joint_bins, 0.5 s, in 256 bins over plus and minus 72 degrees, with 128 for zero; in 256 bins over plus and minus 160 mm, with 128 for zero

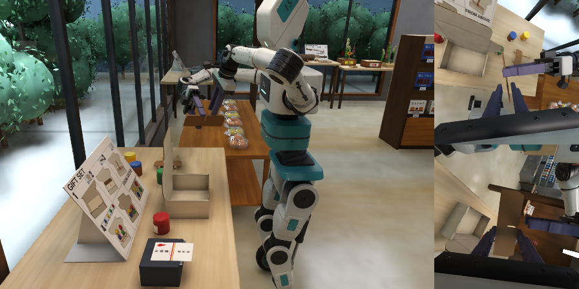R joints 93 28 -97 87 -23 52 4, 431 98 306, -29 87 -40, -27 32 91, 57. L joints 139 50 -109 126 117 -66 93, 378 108 354, 27 -32 -91, 29 -87 39, 25. Torso joints 400. Base. Camera 446 1372 703, -6 -93 -37, -100 6 1

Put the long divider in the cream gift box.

128 128 128 128 128 128 128 96 120 124 124 130 118 136 133 0 128 128 128 128
